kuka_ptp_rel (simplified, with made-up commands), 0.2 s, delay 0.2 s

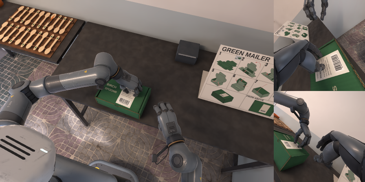R joints -35 39 14 139 -90 27 134, 436 -187 948, 60 37 -71, 61 37 70, 25, tips 16 26 124, 25 68 124, 6 68 124, -14 68 121. L joints 50 41 -47 114 75 -68 -16, 526 -34 879, 5 -4 -100, -8 100 -4, 24, tips 17 -27 124, 25 -67 125, 6 -67 125, -14 -68 121. Torso joints 569. Base. Camera 144 -185 1659, 45 14 -88, 31 -95 0

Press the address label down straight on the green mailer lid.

R: PTP_REL {A1 0.39, A2 0.20, A3 -0.12, A4 -0.29, A5 -0.22, A6 0.00, A7 0.39}
R: GRIP(25.9)
L: PTP_REL {A1 -0.12, A2 -0.20, A3 -0.21, A4 -0.50, A5 -0.06, A6 0.22, A7 -0.36}
L: GRIP(24.0)
L: SET_thumb({thumb_x -0.6, thumb_y 1.2, thumb_z 0.0})
